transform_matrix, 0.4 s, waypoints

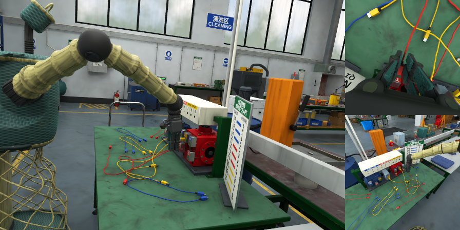R 791 -378 139, 9 2 -100, -9 100 1, 13. Base. Camera 390 -1522 533, 31 93 -18, 95 -29 10
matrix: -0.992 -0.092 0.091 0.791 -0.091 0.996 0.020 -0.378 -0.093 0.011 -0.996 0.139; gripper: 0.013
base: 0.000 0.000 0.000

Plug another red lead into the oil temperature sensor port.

matrix: -0.995 -0.017 0.098 0.808 -0.017 1.000 0.008 -0.378 -0.099 0.006 -0.995 0.089; gripper: 0.000
